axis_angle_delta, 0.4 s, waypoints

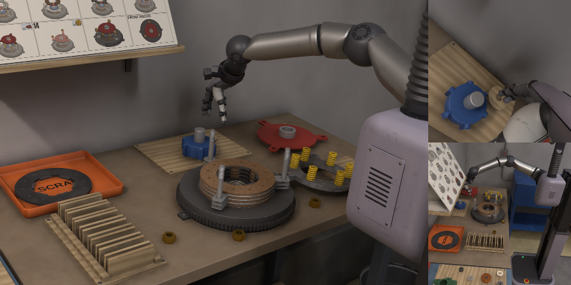R 678 -91 127, -16 6 -99, 97 -20 -17, 81, tips 13 -11 103, 20 90 104, 5 89 106, -8 34 55. Base. Camera -393 772 676, 71 -57 -41, -60 -80 8

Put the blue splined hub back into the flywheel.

position: 3.2 2.0 -1.6; rotation: -0.20 -0.64 0.74 14.5; thumb: 0.0 0.0 0.0; index: 0.0 0.0 0.0; middle: 0.0 0.0 0.0; ring: 0.0 0.0 0.0
base: 0.0 0.0 0.0
